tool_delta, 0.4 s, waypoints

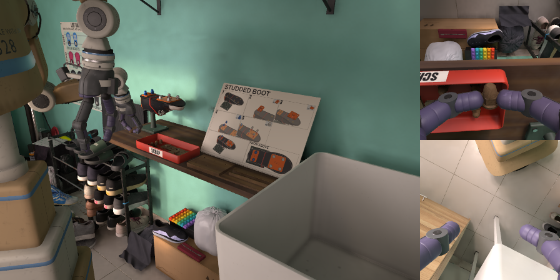R -233 237 632, -13 99 -3, 26 6 96, 60, tips 0 -39 146, 0 38 147. L -308 433 1245, 11 96 26, -80 -7 60, 11, tips 0 14 130, 0 -14 131. Base. Camera 1269, 0 35 94, 100 0 0

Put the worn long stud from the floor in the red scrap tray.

R500500500500500500499t500500500i500500500 L456363521509510504489t500496498i500505498 B500500500
